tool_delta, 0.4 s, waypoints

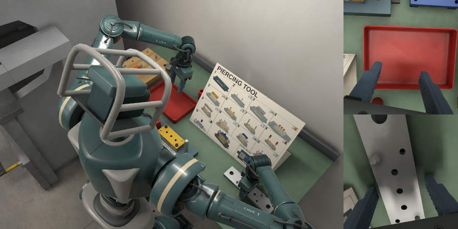R 273 1145 490, 0 100 0, -75 0 -66, 70. L -4 1020 925, -23 96 -13, -52 0 86, 56. Base. Camera 1160, -2 80 60, 100 2 0

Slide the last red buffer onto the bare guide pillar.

R500500500 L447496499513500451500 B500500500
